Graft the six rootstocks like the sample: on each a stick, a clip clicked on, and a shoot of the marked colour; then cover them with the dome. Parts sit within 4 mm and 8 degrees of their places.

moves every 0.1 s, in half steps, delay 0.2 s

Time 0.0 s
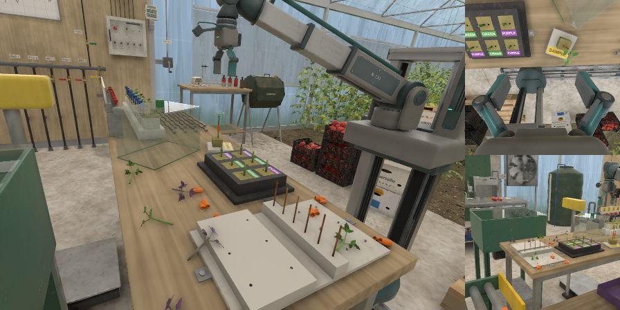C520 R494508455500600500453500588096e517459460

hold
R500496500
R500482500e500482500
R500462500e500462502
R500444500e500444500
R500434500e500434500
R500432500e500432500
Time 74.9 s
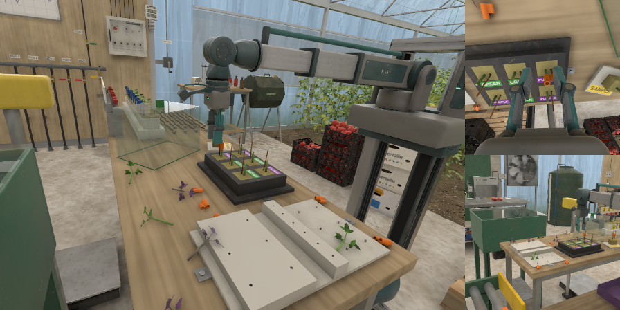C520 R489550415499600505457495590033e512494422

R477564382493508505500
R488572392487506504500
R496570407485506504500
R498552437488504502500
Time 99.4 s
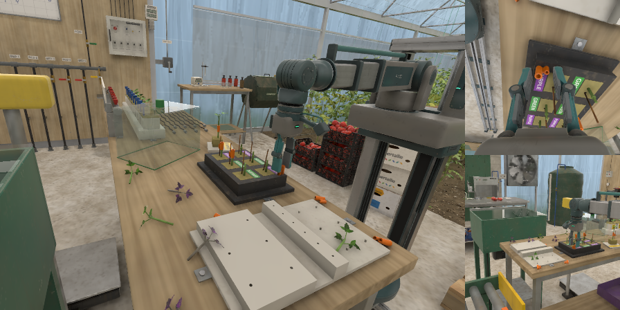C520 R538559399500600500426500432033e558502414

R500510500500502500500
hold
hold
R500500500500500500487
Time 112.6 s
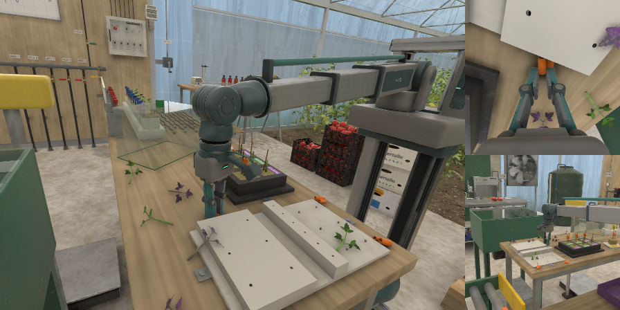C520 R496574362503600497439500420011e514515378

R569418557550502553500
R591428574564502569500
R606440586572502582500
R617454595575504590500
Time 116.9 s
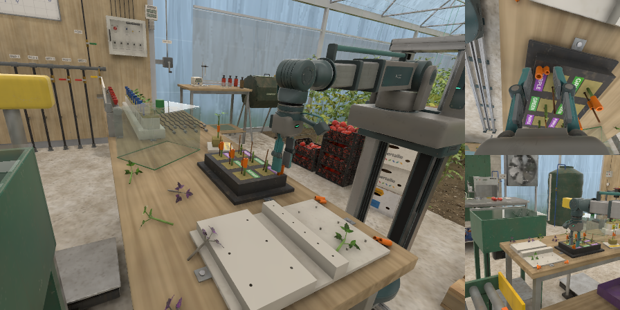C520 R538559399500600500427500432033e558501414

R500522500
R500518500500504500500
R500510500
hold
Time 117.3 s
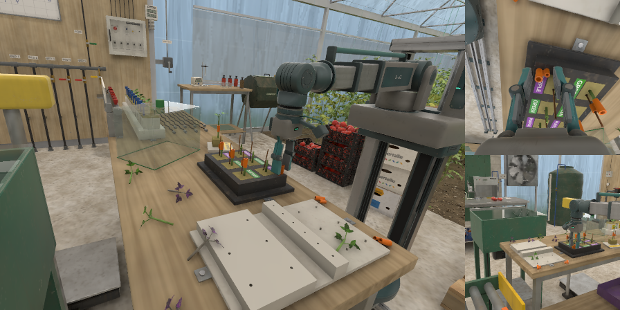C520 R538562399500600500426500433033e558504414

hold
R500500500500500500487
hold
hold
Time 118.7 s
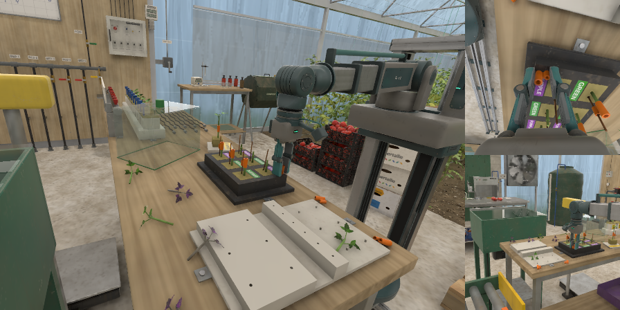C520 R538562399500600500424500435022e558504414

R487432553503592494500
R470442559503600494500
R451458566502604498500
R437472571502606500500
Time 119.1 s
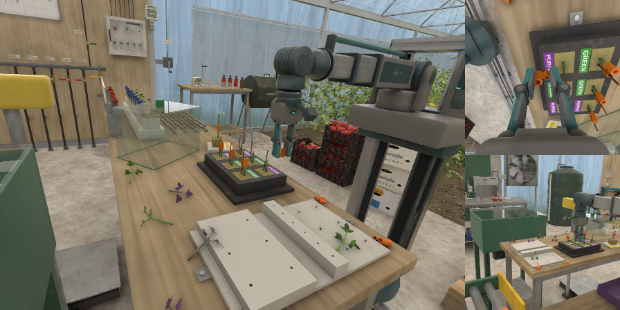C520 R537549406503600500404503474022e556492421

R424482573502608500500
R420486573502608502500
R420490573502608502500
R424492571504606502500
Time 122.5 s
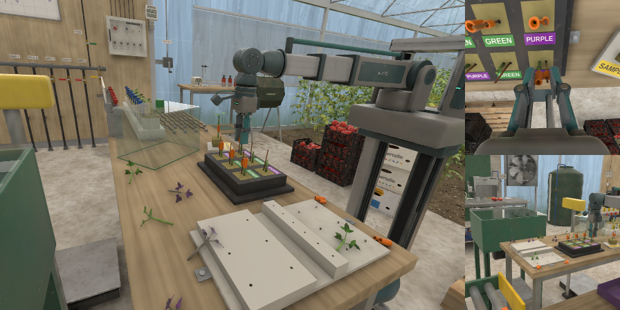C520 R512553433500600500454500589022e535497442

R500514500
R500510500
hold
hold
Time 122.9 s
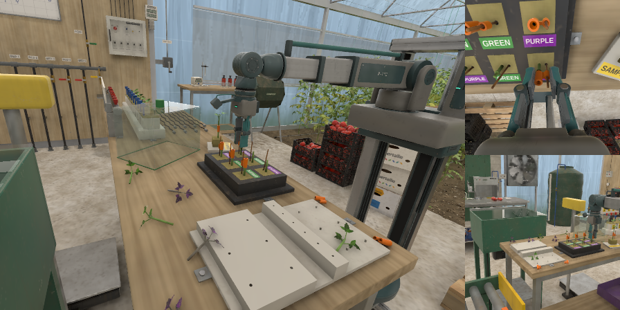C520 R511556433500600500454500589022e535498442

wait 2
R500506500
R500510500
R500512500
R500514500
R500516500
hold
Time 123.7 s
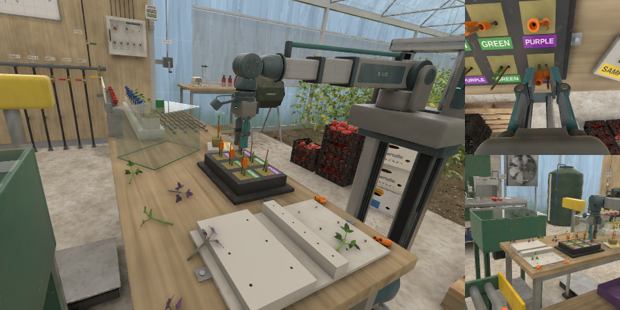C520 R511556433500600500454500589022e534499442

hold
R500510500
R500504500
R500498500
R500496500
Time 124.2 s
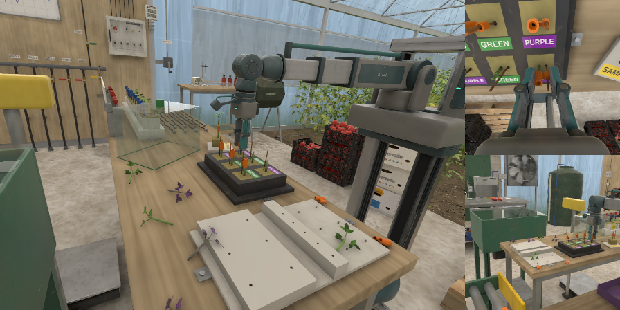C520 R511557433500600500454500589022e535499442

R500494500
hold
hold
R500500500
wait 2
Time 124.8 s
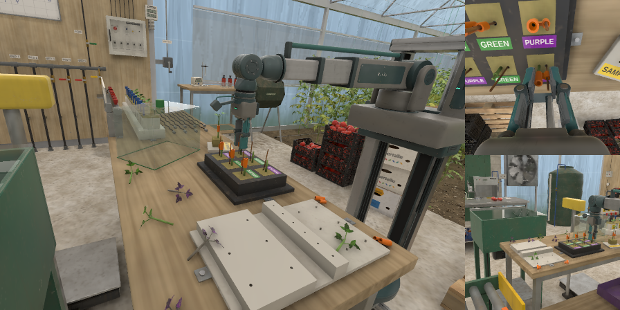C520 R511557433500600500454500589022e535499442

hold
R500500500500500500511
hold
hold
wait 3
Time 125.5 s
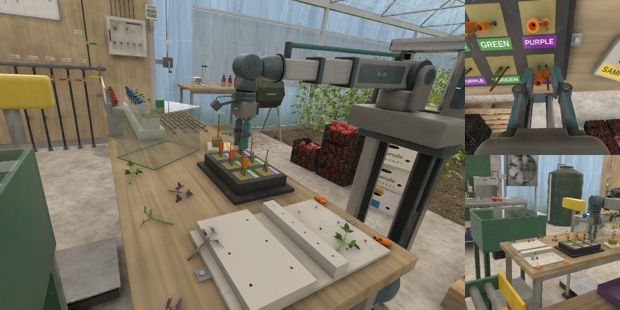C520 R511557433500600500454500589031e535499442

R502468500500498500500
R504436501500496500500
R511416495502490498500
R522418487502484498510
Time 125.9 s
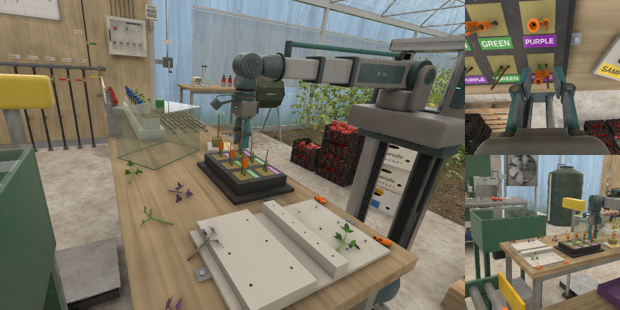C520 R512553433500600500453500588033e535496442

R540438467502478496500
R559462447502476496500
R581496421501478496500
R595522401499482496500
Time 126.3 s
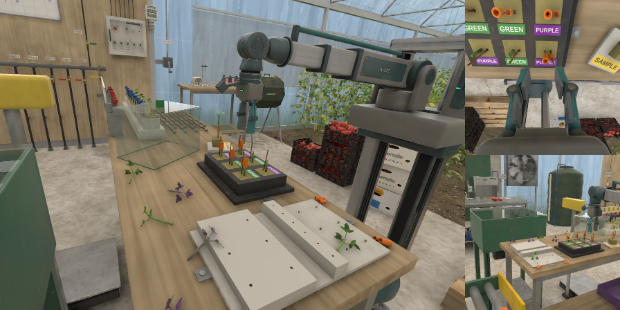C520 R517542429502600502445499583043e539487438

R605542388496486498500
R611552385496488498500
R613558385498490500500
R615558388498490500500
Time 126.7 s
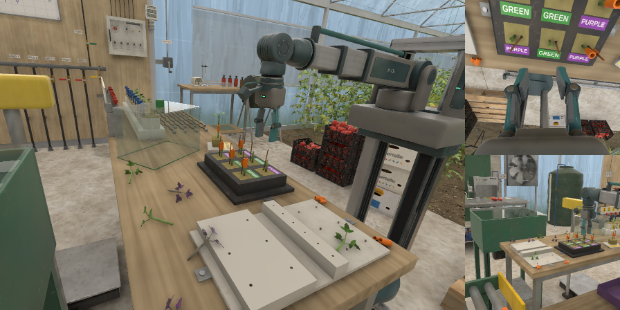C520 R533547413503600501437501578043e553491425

R613562389498492502500
R612564395498494504500
R603568404498494504500
R589566419498496504500
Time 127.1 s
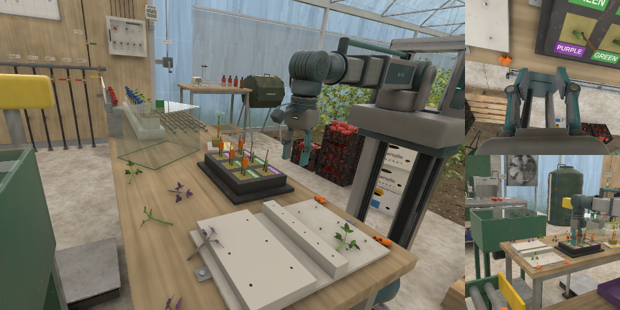C520 R551556395502600501434500575043e569499411

R561550445
hold
hold
R504502497
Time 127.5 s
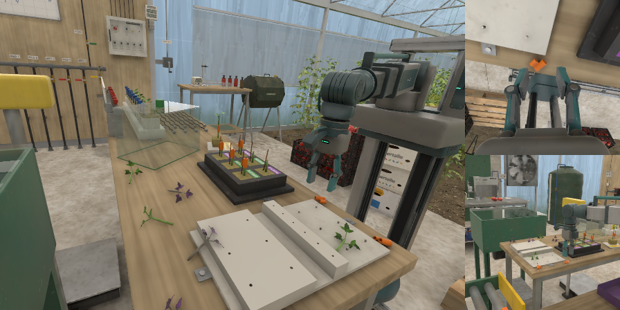C520 R563565385500600500432500574043e580506403

hold
hold
R500516500
R498532500
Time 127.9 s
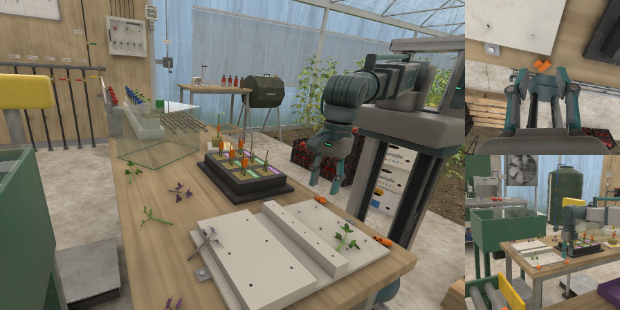C520 R563565385500600500432500574043e580507403

R498542500
R498542498
R500534500
R500524500
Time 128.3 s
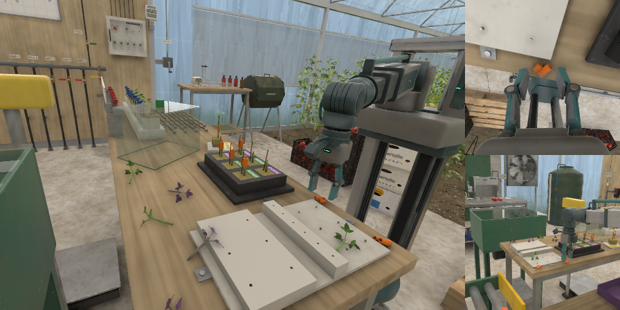C520 R563571385500600500432500574043e580511403

R500514500
R500508500
hold
R500502500500498500487
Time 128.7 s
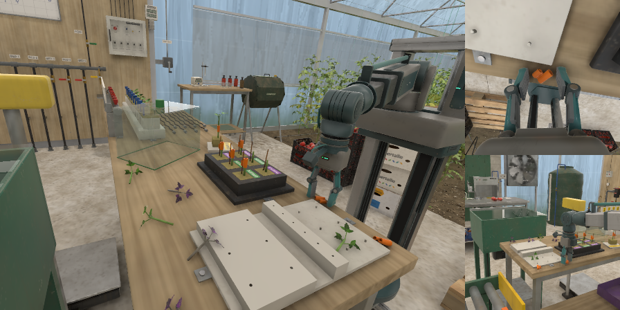C520 R563574385500600500432500574043e580514402

hold
hold
hold
hold
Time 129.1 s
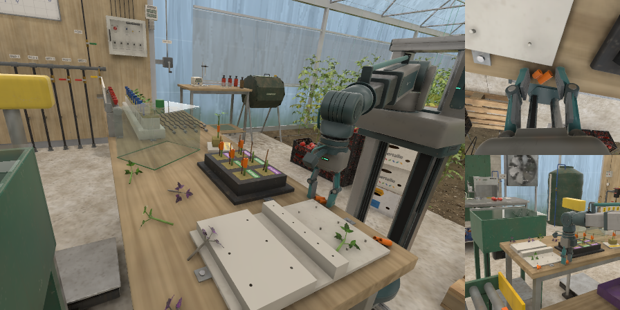C520 R563574384500600500432500573033e580514402

hold
R500500500500500500496
hold
hold
R497478506500512502500
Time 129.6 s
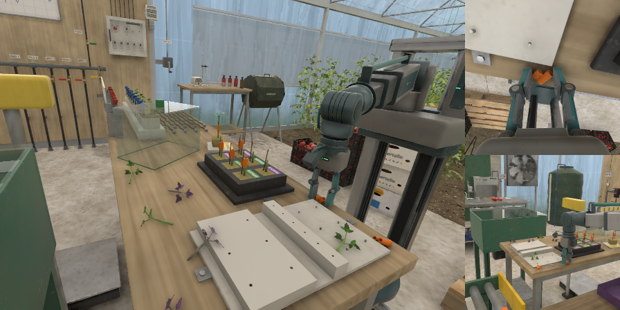C520 R563574384500600500432500573032e580514402

R493458511498526502500
R485448522496548501500
R478450531494568501500
R470458543492588503500
R463466552492602503500
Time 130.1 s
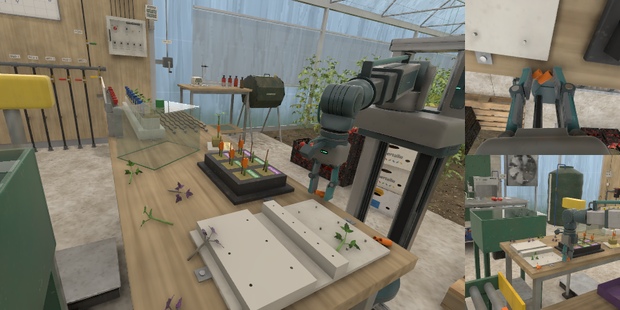C520 R562569386499600499441500580032e580510404

R452472560492610501500
R443476567494614501500
R434482574496616499500
R428484578498618500500
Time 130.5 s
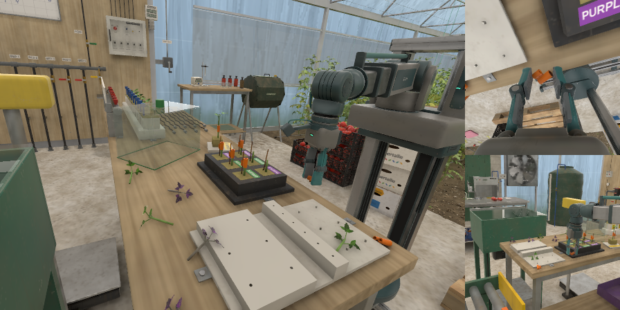C520 R556563393497600495488504599032e577505413

R422486577500618500500
R421488569500616498500
R423492555501612494500
R428496541501606492500
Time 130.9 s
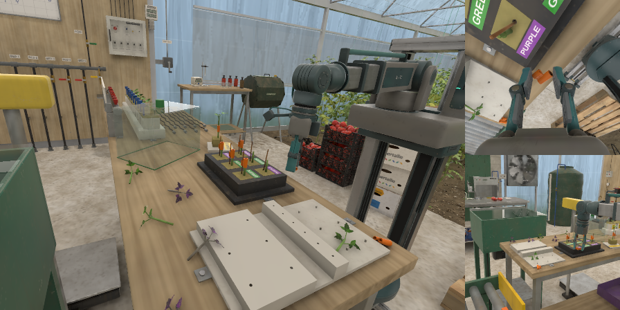C520 R544560407494600497557506582032e566502424

R438502526501592490500
R450508514501574492500
R467516506501550494500
R481520504501528496500
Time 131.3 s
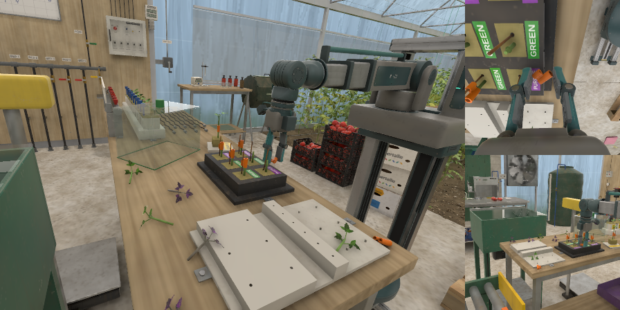C520 R532560413498600500592502539032e554502426

R492518501500514498500
hold
R498504500
hold
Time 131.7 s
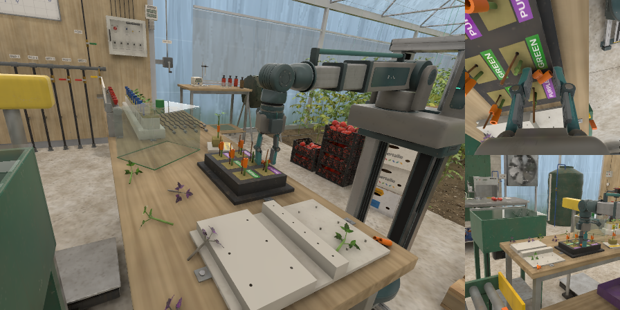C520 R529562413500600500597500523032e551504426

hold
R500500500500500500511
hold
hold
hold
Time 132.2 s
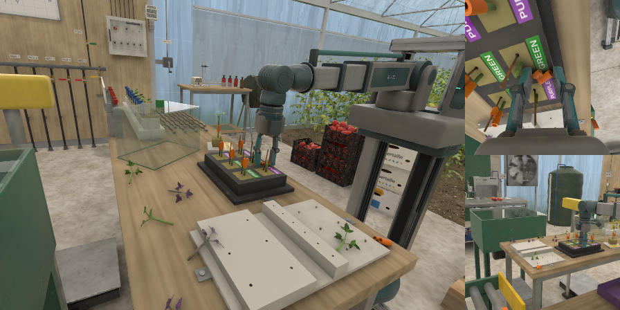C520 R529563413500600500598500522035e551504426

hold
hold
R500478502500484498500
R497456506500464498486
R495442509501440496500
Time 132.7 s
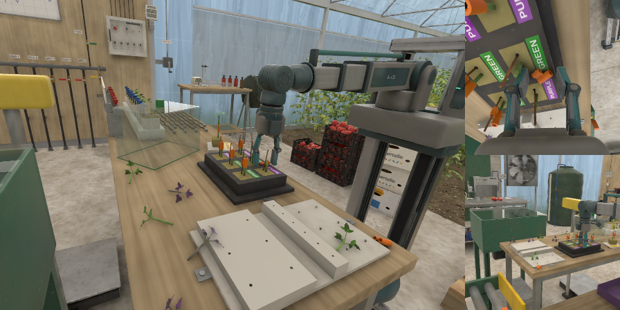C520 R529563413500600500597500522043e551504426

R494442513501420496500
R492448515501402494500
R492452515501390494500
R492460513501384494500
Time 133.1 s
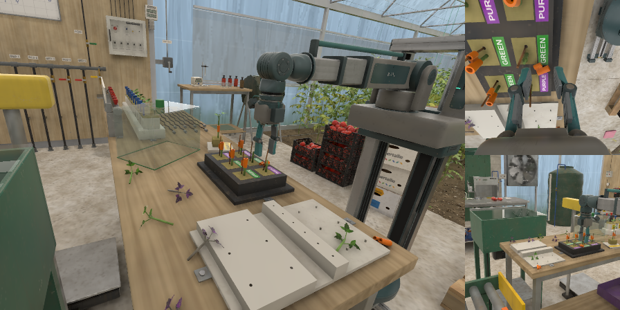C520 R528553415502600501581498559029e549496427

R493468507499380496500
R496482501498380498500
R501492496496380501500
R509504495496380503500
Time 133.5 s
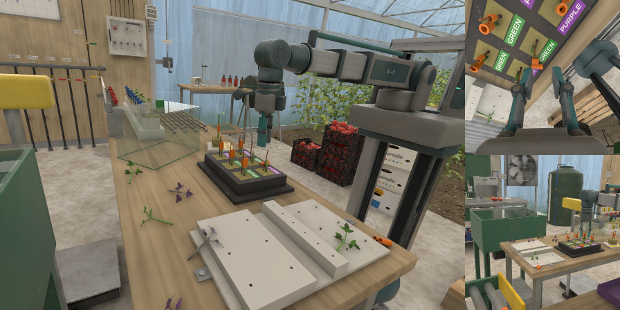C520 R527548417503600502529497596029e547492427

R515512496496380503500
R521520497496380503500
R524526499495384505500
R524532499493394505500
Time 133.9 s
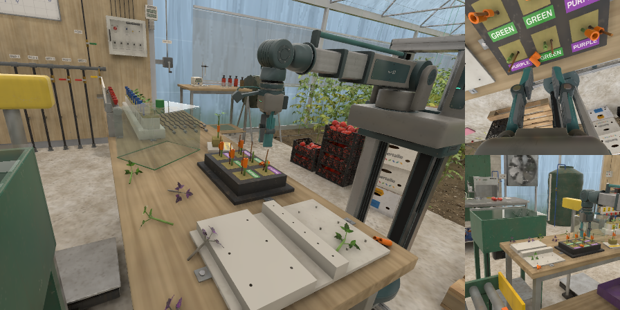C520 R529549416501600501465499594029e550493428

R522536501495408505500
R514528500496436503500
hold
hold
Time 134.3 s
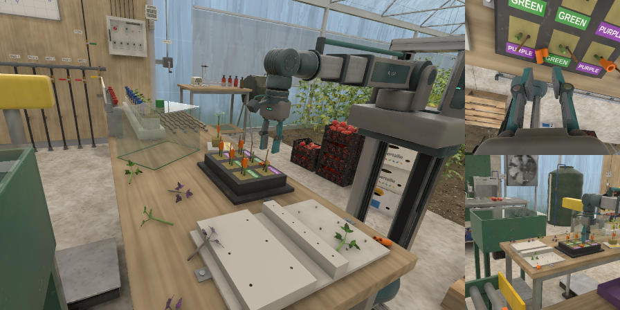C520 R532554416498600498423500563029e555497430

R502502500
hold
hold
R500516500500500500495
R500530500
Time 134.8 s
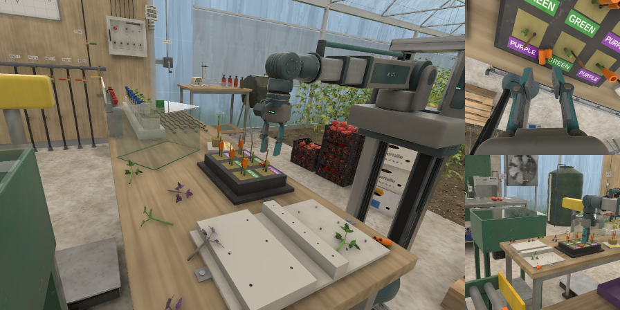C520 R533555416498600497419500558029e556498430

R500540500
R500538500
R500532500
R500524500
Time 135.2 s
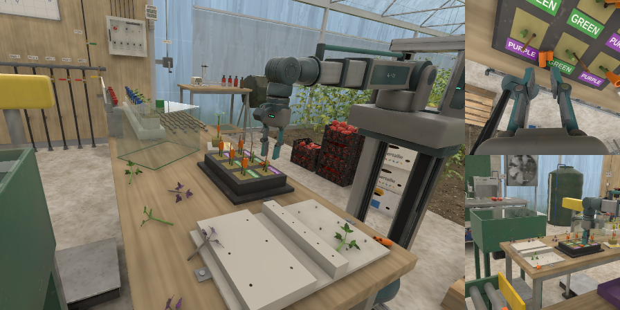C520 R533559416498600497419500558024e556502430

hold
hold
hold
R500500498500502502485
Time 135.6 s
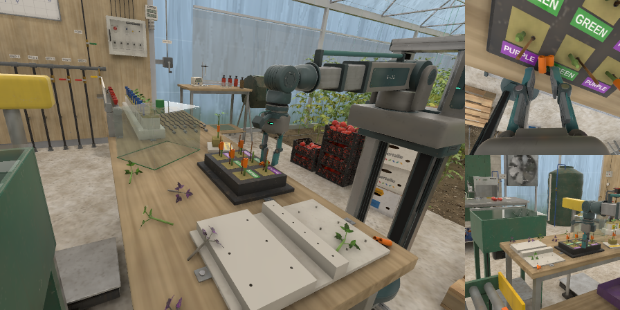C520 R533563416498600497419500558024e555504430

hold
R500500500
R500500500500500500500
hold
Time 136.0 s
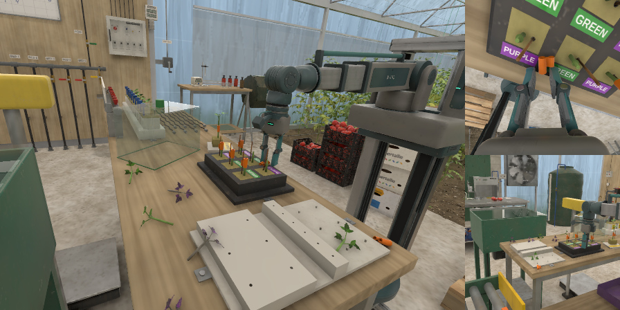C520 R533563416497600497419500559012e556504430

R500500500500500500497
hold
hold
hold
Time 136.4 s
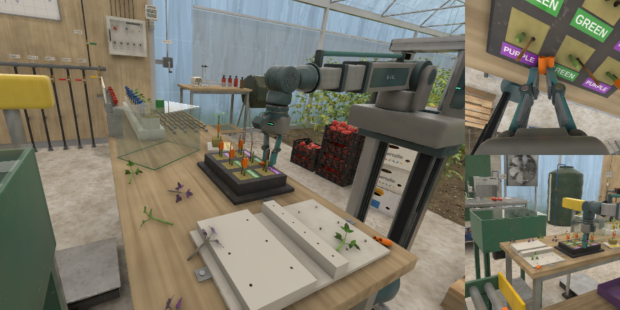C520 R533563416497600497419500559011e556504430

hold
R500482500507492505500
R498466502515482512500
R498462502528468522500
R498468504541454529500
R498480504556442533500
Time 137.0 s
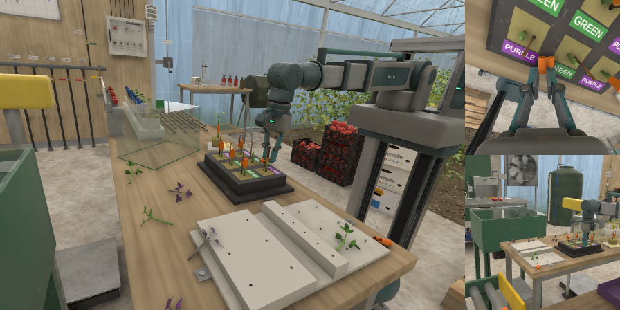C520 R533560416494600501416494554011e557503429

R498488500570434537500
R501494492580430534500
R506496483589430531500
R512496469593434528500
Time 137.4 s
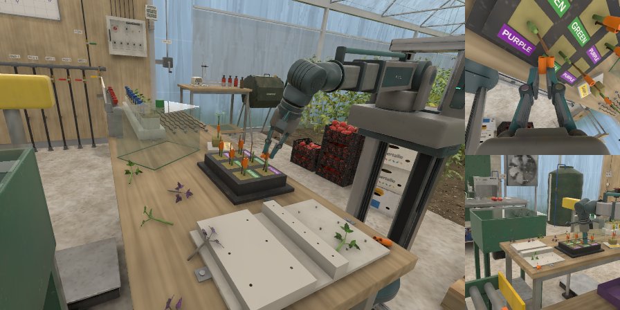C520 R532557416468590529408463514011e570504415

R518496456598440524500
R523496446602448519500
R526496441607454516500
R528498441607462514500
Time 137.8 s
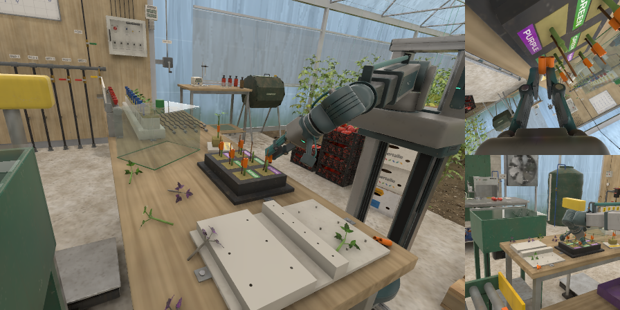C520 R534556412445566551417456467011e581513403

R527500443603472511500
R524504451590482507500
R519510460572490505500
R513516473550494504500
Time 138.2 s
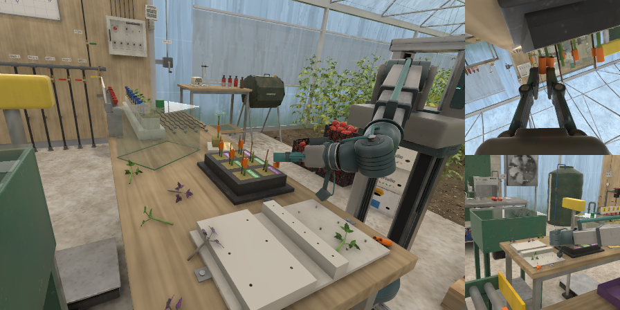C520 R539556402428522566431485429011e594537384

R508520485530496502500
R503516492
hold
hold
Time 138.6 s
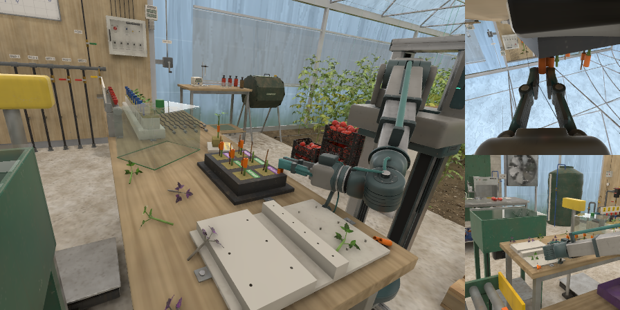C520 R541559398426505567433500426011e596547380

R500502500
hold
hold
R500502500500500500522
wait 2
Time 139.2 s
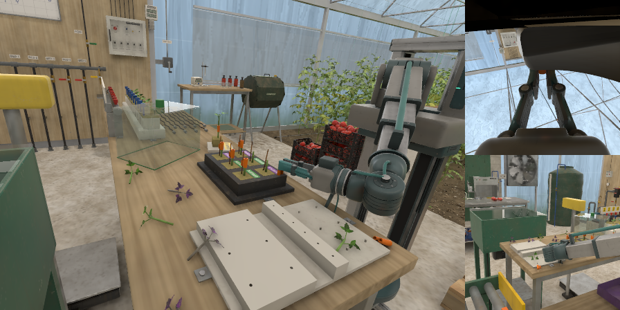C520 R541559398426505567433500426011e596548380

hold
hold
hold
R498498502485502488500
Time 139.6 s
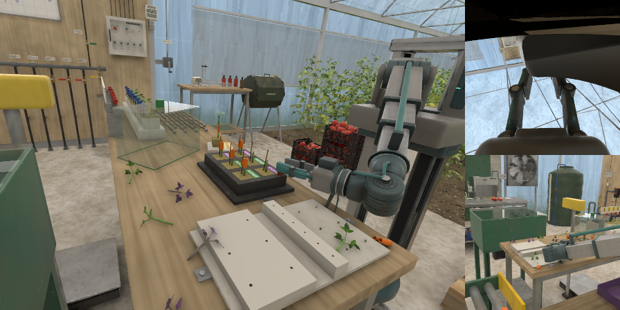C520 R541560398426505567433501426033e596548380

R496494503462502465500
R494492503441502444500
R494492503428502430500
R494494501423502426500
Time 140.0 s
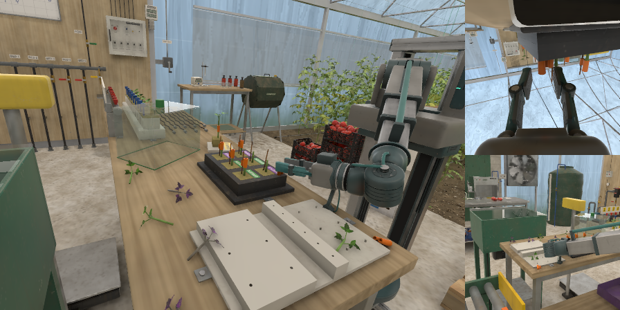C520 R540559399429525566432499427033e594537381

R494494499423502424500
R494496497421502423500
R494498497421502421500
R494502497421504421500
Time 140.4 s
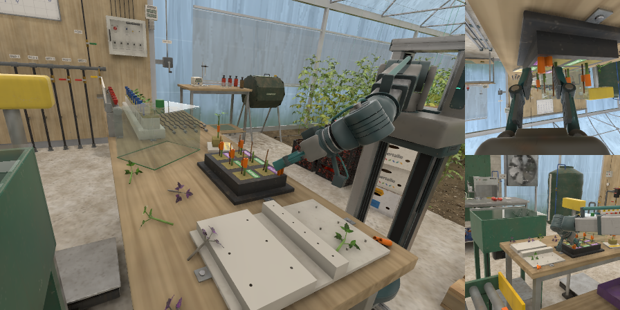C520 R539558399452575545430498428033e583513392

R494506497421504421500
R496504498434504435500
R496502498457502458500
hold
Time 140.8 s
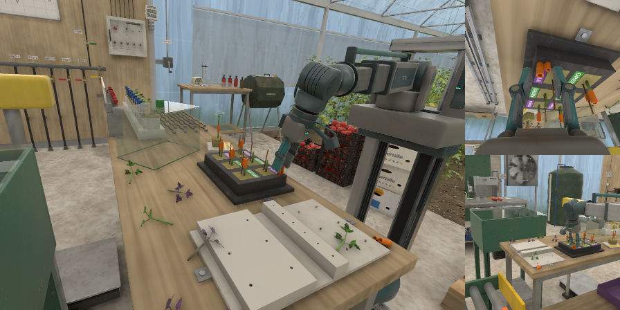C520 R538559399490599509428500431033e563502409

hold
hold
hold
hold
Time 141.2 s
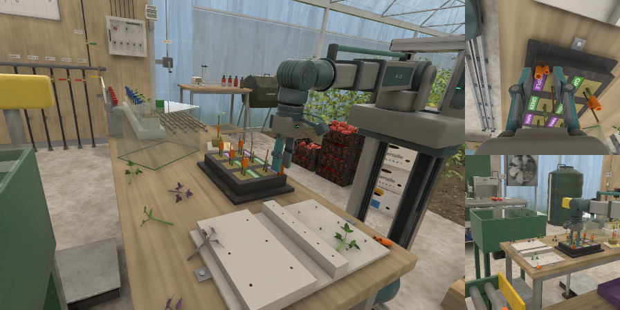C520 R538559399499600500428500431033e559501413

hold
R502510500500498498500
R502518498498496498500
R502522498
R502518498
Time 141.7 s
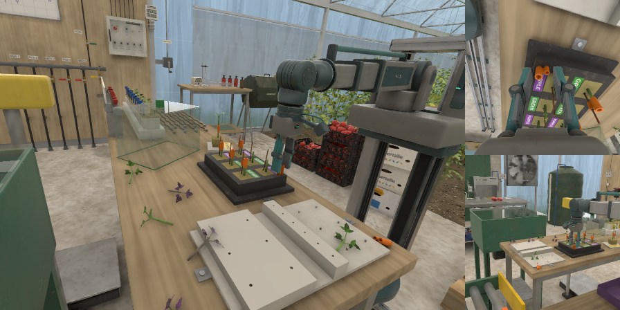C520 R538560399500600500428500431033e558502414

hold
R500504500
hold
R500500500500500500487
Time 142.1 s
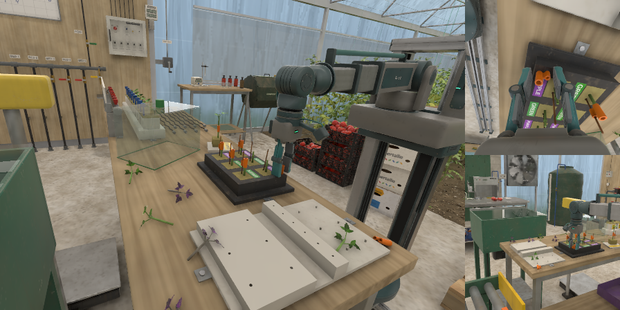C520 R538563399500600500429500430033e558504414

hold
R500500500
hold
hold
hold
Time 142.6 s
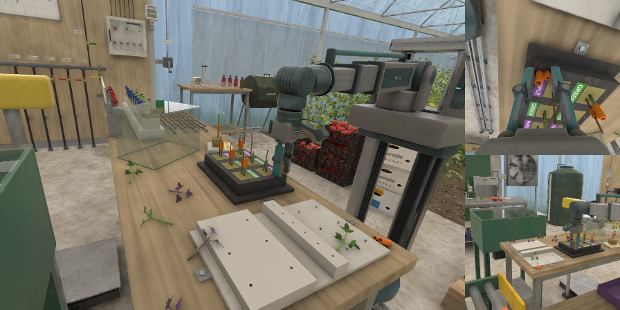C520 R538563399500600500429500430022e558504414

R500500500500500500496
hold
hold
R498476504500518500500
R497452506500536500500
